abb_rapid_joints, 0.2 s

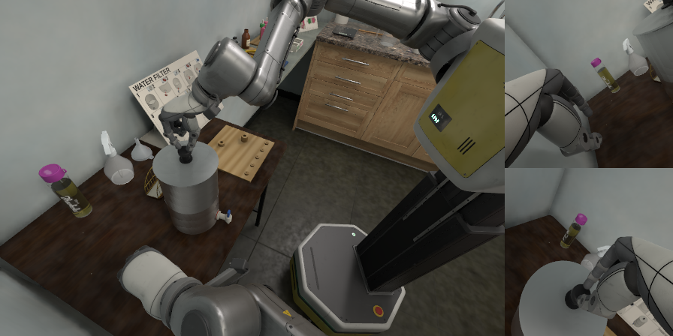R joints 100 30 -101 87 65 -66 101, 759 9 318, -1 1 -100, 98 -21 -1, 3, tips 16 37 134, 17 66 136, 7 47 80, -11 44 71. L joints 57 64 -77 90 37 -12 48, 780 281 224, 32 -19 -93, -80 46 -38, 16, tips 15 -28 134, 16 -74 135, 7 -46 80, -11 -44 71. Torso joints 784. Base. Camera 624 433 710, -6 -68 -73, -100 0 9
T_ROB_R: MoveAbsJ [99.6,30.0,-101.0,87.2,65.0,-65.8,100.7], vmax, fine, tool0;
T_ROB_R: g_MoveTo 3.4;
T_ROB_R: Set_thumb [16.3,36.8,134.3];
T_ROB_R: Set_index [16.7,65.5,135.5];
T_ROB_R: Set_middle [7.1,47.3,79.6];
T_ROB_R: Set_ring [-10.8,43.8,71.4];
T_ROB_L: MoveAbsJ [57.4,63.5,-77.4,89.8,37.4,-11.5,48.0], vmax, fine, tool0;
T_ROB_L: g_MoveTo 16.2;
T_ROB_L: Set_thumb [14.8,-28.0,134.3];
T_ROB_L: Set_index [16.4,-74.2,135.2];
T_ROB_L: Set_middle [7.2,-46.4,79.6];
T_ROB_L: Set_ring [-10.9,-43.6,71.3];
Set_torso [783.7];
Set_base [0.0,0.0,0.0];

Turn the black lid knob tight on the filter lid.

T_ROB_R: MoveAbsJ [100.4,20.6,-100.5,75.8,74.1,-83.1,120.1], vmax, fine, tool0;
T_ROB_R: g_MoveTo 4.5;
T_ROB_R: Set_thumb [16.3,35.1,134.9];
T_ROB_R: Set_index [16.6,65.4,135.5];
T_ROB_R: Set_middle [7.1,47.4,79.5];
T_ROB_R: Set_ring [-10.8,43.8,71.5];
T_ROB_L: MoveAbsJ [57.7,63.4,-77.7,89.7,37.7,-11.4,47.9], vmax, fine, tool0;
T_ROB_L: g_MoveTo 16.4;
T_ROB_L: Set_thumb [14.5,-27.4,134.5];
T_ROB_L: Set_index [16.2,-73.8,135.2];
T_ROB_L: Set_middle [7.1,-46.6,79.7];
T_ROB_L: Set_ring [-11.0,-43.0,70.7];
Set_base [-0.1,0.0,0.0];
